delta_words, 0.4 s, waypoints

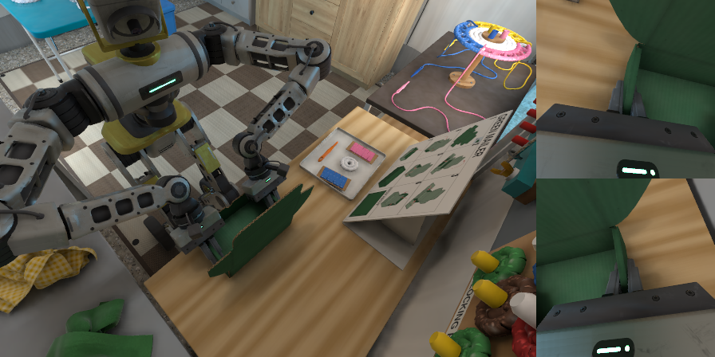R -88 658 213, 44 76 -47, -73 -1 -69, 9. L 64 666 357, 43 78 -45, -72 0 -70, 9. Base. Camera 687, 5 82 57, 100 -6 0

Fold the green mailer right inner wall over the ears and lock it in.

R down 28 near 1 tipaway 0 close 1 L down 10 near 1 tipnear 1 tipright 1 close 2
